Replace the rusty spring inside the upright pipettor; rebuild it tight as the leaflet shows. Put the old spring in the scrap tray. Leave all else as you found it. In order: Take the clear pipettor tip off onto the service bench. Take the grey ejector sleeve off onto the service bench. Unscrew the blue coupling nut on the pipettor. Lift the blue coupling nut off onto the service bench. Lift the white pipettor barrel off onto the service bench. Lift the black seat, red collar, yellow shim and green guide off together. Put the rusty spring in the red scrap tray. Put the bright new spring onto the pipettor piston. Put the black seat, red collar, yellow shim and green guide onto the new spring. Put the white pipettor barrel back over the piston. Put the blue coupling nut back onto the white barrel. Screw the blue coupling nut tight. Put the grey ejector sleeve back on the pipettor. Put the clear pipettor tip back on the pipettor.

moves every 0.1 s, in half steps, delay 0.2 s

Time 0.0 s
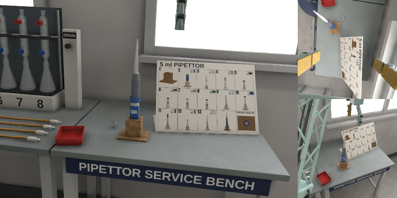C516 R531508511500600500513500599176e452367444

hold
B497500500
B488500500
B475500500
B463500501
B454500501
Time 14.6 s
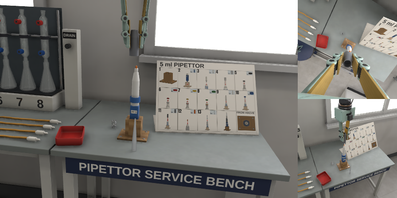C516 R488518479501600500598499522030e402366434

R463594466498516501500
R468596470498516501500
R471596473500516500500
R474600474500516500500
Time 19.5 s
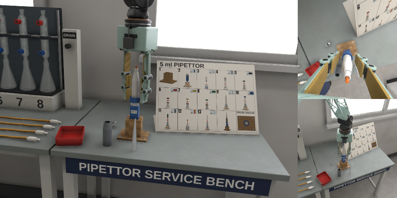C516 R492566483500600500585500447058e425391447

hold
hold
R500500500500486500500
R500500500500456500500
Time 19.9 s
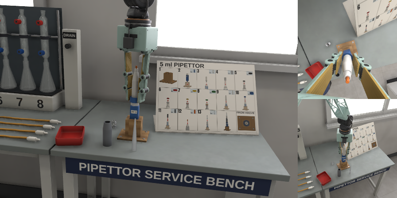C516 R492566483500600500585500447037e425391447

R500500500500430500500
R502500499500420500500
R502500499500420500500
R502500499500422500500
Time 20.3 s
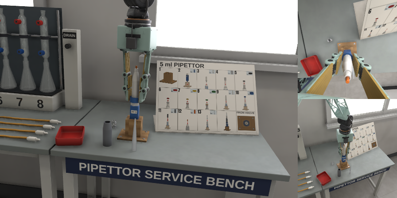C516 R491566483500600500598500482036e425391447

R502500499500422500500
R502500499499420498500
R502500499499420498500
R502500499500422500500
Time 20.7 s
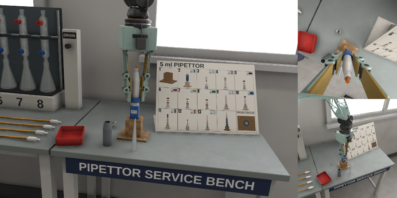C516 R491566483500600500591500542036e425391447

R502500499500422500500
R503500501499422498500
R504500500499420498500
R504500500500422500500
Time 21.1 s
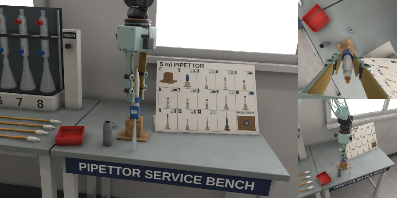C516 R491566483500600500557500582036e425391446

R504500500500422500500
R503500501499422498500
R503500501499420498500
R503500501499420498500
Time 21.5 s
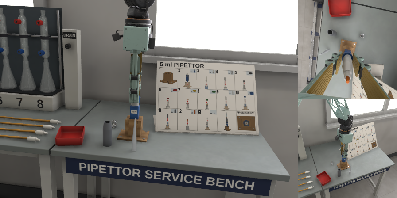C516 R491566482500600500492500600036e425391446

R503500501499422498500
R503500503499422498500
R503500503499422498500
R503500503501422497500
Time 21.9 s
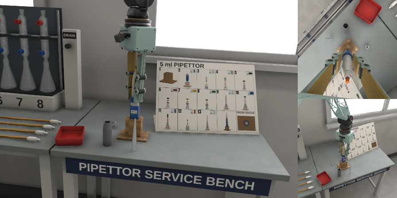C516 R491566482500600500442500581036e425391446

R503500503501422497500
R503500503499420498500
R503500503499420498500
R502500504502422499500
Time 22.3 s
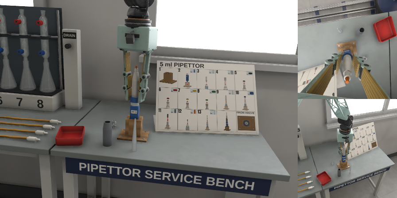C516 R491566482500600500406500534036e425391446

R502500504502422499500
R502500504502422499500
R502500504502422499500
R501500502502420499500
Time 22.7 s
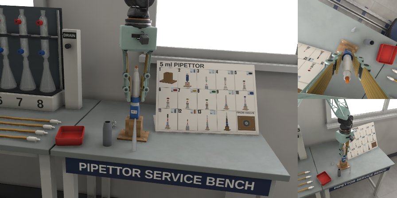C516 R492566482500600500406500466036e425391446

R501500502502420499500
R501500502502422499500
R499500503502422499500
R499500503502422499500
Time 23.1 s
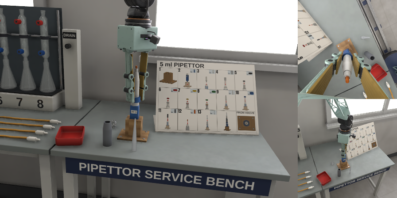C516 R492566482500600500442500418036e425391447

R501500502502420499500
R501500502502420499500
R501500502502426499500
R500500500502452499500
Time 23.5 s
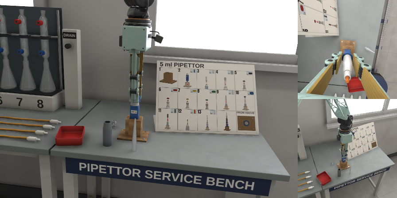C516 R492566483500600500500500400036e425391447

hold
hold
hold
R500500500500500500511
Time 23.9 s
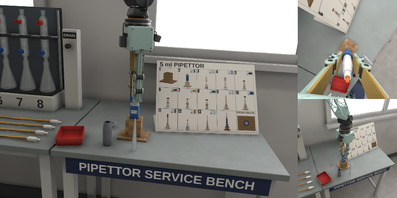C516 R492566483500600500528500404036e425391447

hold
hold
R500500500
hold
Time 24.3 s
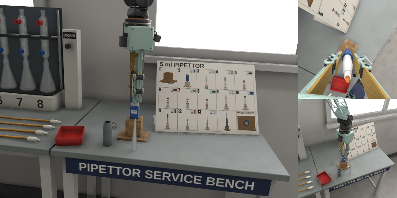C516 R492566483500600499528499404046e425391447

hold
R500500500500516500500
R500500500500548500500
R500500500500570500500
R500500500502578499500
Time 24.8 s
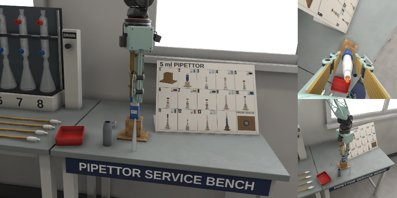C516 R492566483500600500524500403048e425391447

R500500500502580499500
R500500500500580500500
R498500501501578502500
R498500501501578502500
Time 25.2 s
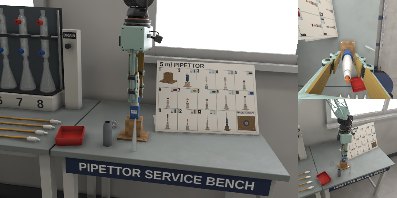C516 R492566483501600500459501409048e425391446

R500500500500578500500
R500502500500580500500
R500500500500578500500
R500500500500578500500
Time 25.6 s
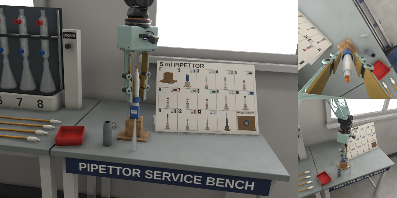C516 R492566483500600500419500442048e425391446

R500500500500578500500
R500500500500580500500
R500500500500580500500
R500500500500578500500
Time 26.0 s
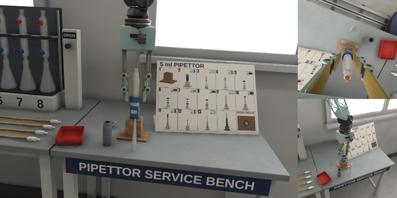C516 R492566483500600500400500499048e425391446

R500500500500578500500
R500500500500578500500
R500500500500578500500
R500500500500578500500
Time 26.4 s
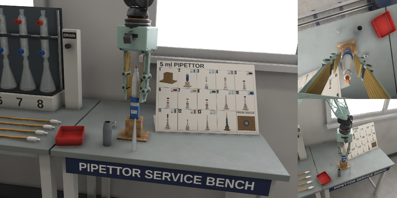C516 R492566483500600500418500557048e425391447

R500500500500578500500
R500500500500580500500
R500500500502580499500
R500500500502578499500
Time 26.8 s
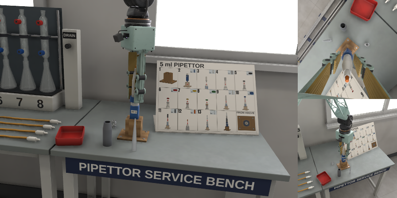C516 R492566483500600500465500594048e425391447

R500500500500578500500
R500500500501578502500
R500500500501578502500
R500500500500578500500
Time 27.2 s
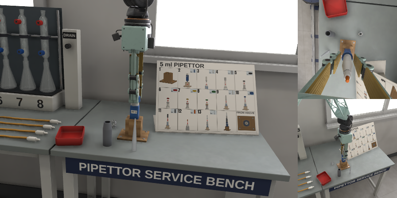C516 R492566483501600500525500597048e425391447

R501500502500578500500
R500500500500578500500
R500500500500556500500
hold
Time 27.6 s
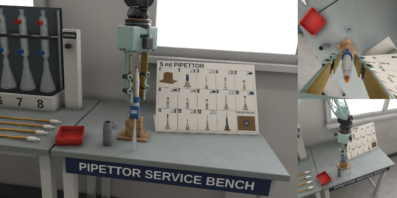C516 R492566483500600500576500565048e425391447

hold
R500500500500500500479
hold
hold
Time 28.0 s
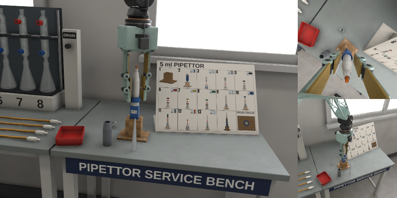C516 R492566483500600500590500544048e425391447

hold
hold
hold
R502500499500498500500
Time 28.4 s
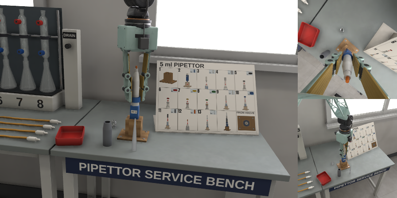C516 R491566483500600500590500544036e425391447

R502500499500474500500
R503500501502442499500
R503500501499426498500
R503500501499422498500
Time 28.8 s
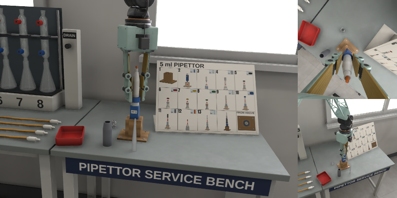C516 R491566483500600500583500556036e425391446

R503498501500420500500
R503498501500418500500
R503500501502420499500
R503500501502420499500
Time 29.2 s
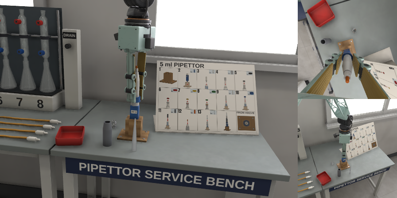C516 R491566483500600500536500593036e425391447

R503500501499420498500
R503498501499420498500
R503498501502420499500
R503500501500420500500
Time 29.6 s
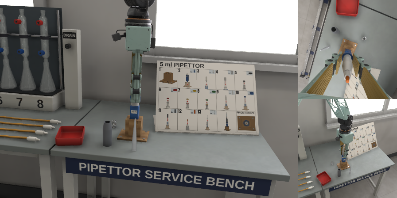C516 R491566483500600500476500597036e425391447

R503500501499420498500
R503498501502420499500
R503498501502420499500
R503498501499420498500
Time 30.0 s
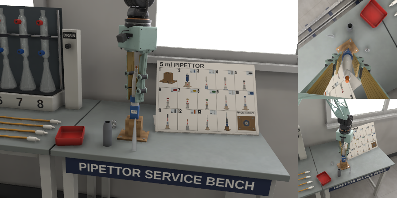C516 R491566482500600500430500571036e425391447

R503498501500420500500
R501498502500420500500
R501498502500420500500
R501500502500420500500
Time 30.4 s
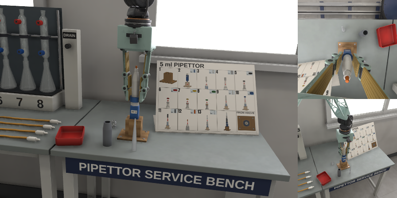C516 R491566482500600500402500518036e425391446

R503498501502420499500
R501498502502420499500
R501498502500420500500
R501498502500420500500
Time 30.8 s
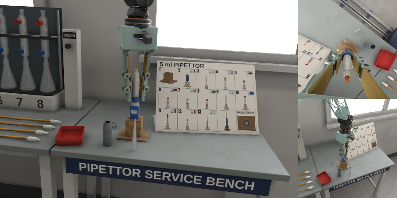C516 R492566482500600500412500452036e425391446

R501500502500420500500
R501498502500420500500
R501498502500420500500
R501498502500420500500
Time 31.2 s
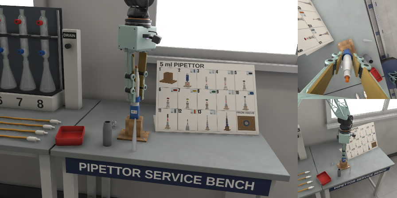C516 R492566482500600500449500414036e425391446

R501498502500420500500
R501500502500426500500
R501500502500456500500
R500500500500486500500
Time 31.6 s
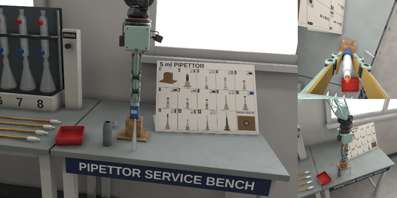C516 R492566483500600500508500400036e425391446

hold
hold
R501500502500500500512
hold
hold
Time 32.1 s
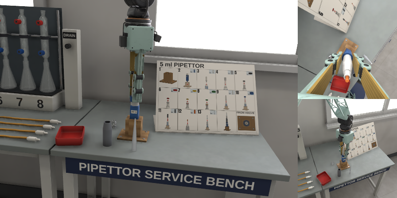C516 R492566483500600500528500404036e425391446

hold
hold
hold
R500500500500506500500
R500500500500534500500
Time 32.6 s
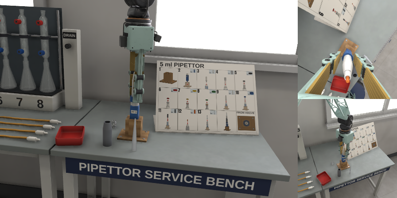C516 R492566483500600500528500404049e425391447

R500500500500564500500
R500500500500578500500
R500500500500578500500
R500500500500578500500
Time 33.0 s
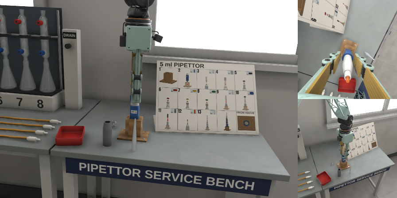C516 R492566483500600500503500400048e425391446

R500498500500580500500
R500498500500580500500
R499500498500578500500
R500502500500578500500
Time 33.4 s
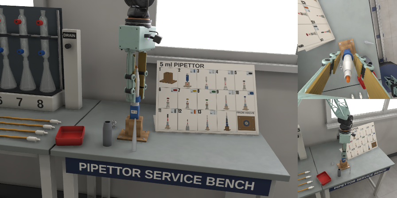C516 R492565483500600500445500417048e425391446

R500500500500578500500
R500500500500578500500
R500500500500578500500
R500500500500580500500
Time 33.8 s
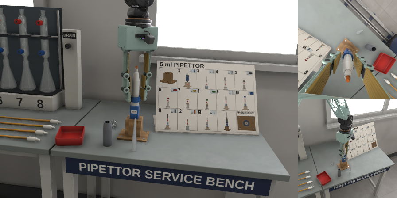C516 R492565483500600500407500463048e425391446

R500500500500580500500
R500500500500578500500
R500500500500578500500
R500500500500578500500
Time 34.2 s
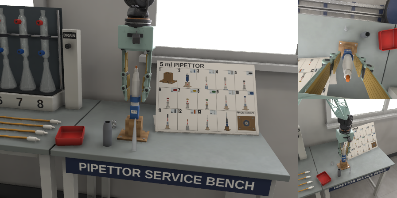C516 R492565483500600500403500524048e425390446

R500500500500578500500
R500500500500578500500
R500500500500578500500
R500500500500580500500
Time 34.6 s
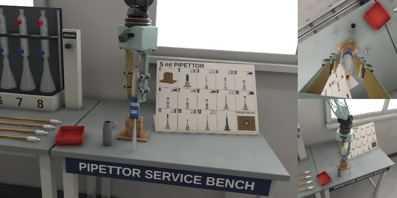C516 R492565483500600500434500575048e425391446

R500500500500580500500
R500500500502578499500
R500500500502578499500
R500500500501578502500
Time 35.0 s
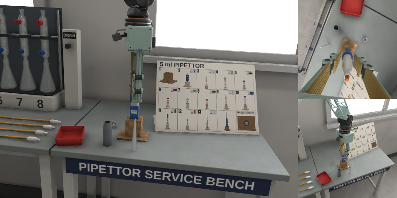C516 R492565483500600500489500599048e425391447

R498500501501578502500
R500500500500578500500
R500500500500580500500
R500500500500580500500
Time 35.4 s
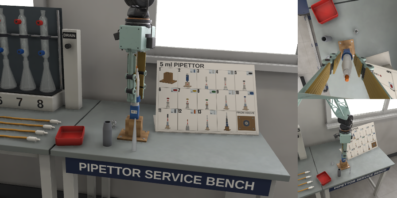C516 R492566483500600500547500588048e425391446

R500500500500566500500
R500500500500534500500
hold
R500500500
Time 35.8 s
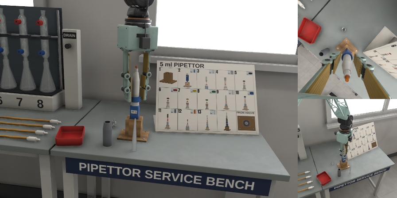C516 R492565483500600500589500545048e425391446

R500498500500498500479
hold
hold
hold
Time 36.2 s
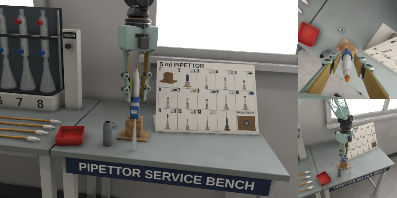C516 R492565483500600500590500544048e425391446

hold
hold
R501500502500488500500
R501500502500456500500
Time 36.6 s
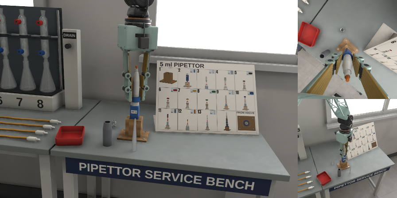C516 R491565482500600500589500545037e425391446

R501500502500430500500
R503500501500422500500
R501500502500420500500
R501500502502420499500
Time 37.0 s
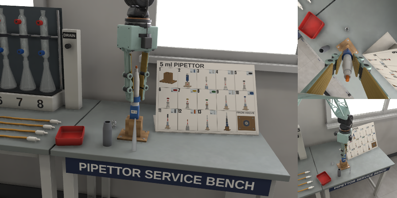C516 R491565482500600500572500569036e425391446

R501500502500420500500
R503500501500420500500
R501500502500420500500
R501500502500420500500
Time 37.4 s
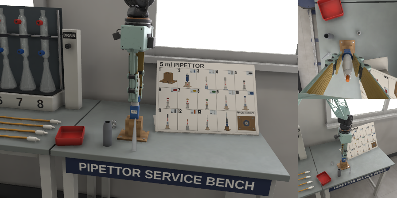C516 R491565483500600500520500598036e425391446

R501500502500420500500
R503500501502420499500
R501500502500420500500
R501500502499422498500
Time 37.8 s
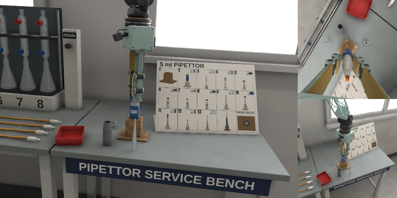C516 R491565483500600500460500592036e425391446

R501500502500422500500
R503500501500420500500
R501500502502420499500
R501500502502420499500
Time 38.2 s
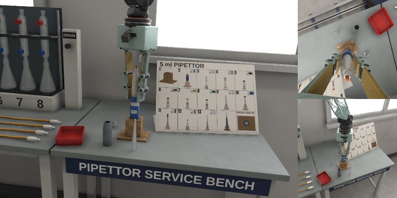C516 R491565483500600500415500552036e425391446

R503500501500422500500
R503500501499422498500
R501500502502420499500
R501500502500420500500
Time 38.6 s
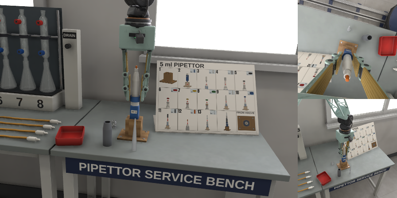C516 R491565483500600500400500494036e425391446

R503500501500420500500
R503500501502422499500
R503500501502422499500
R501500502499420498500
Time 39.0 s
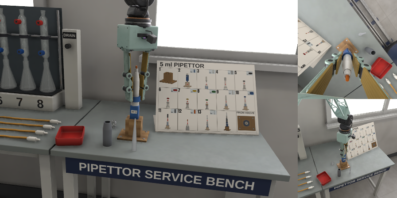C516 R491565483500600500422500437036e425390446

R503500501499420498500
R503500501500420500500
R503500501500420500500
R503500501502422499500
